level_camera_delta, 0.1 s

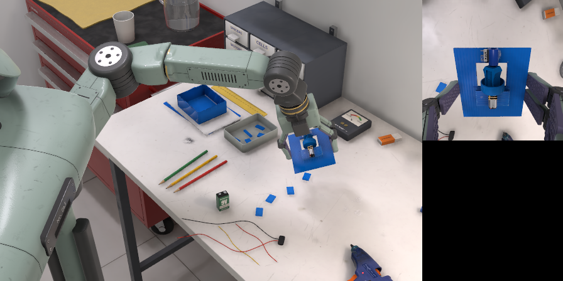R 194 930 1107, 31 94 15, 95 -31 -2, 93. Camera 1061, -2 63 78, 100 4 0

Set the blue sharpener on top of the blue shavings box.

R468497544501491498491
